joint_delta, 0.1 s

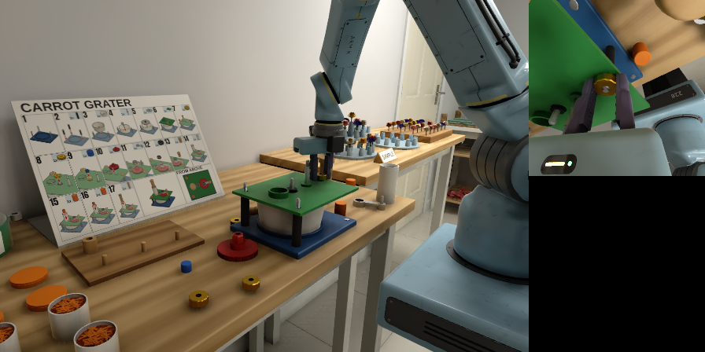R joints -44 30 -55 132 32 43 149, 420 1 105, 0 0 -100, -41 -91 0, 25. Torso joints 507. Camera -3 691 328, 64 -72 -28, -75 -67 2

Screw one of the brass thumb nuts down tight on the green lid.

R434542414510557545707492
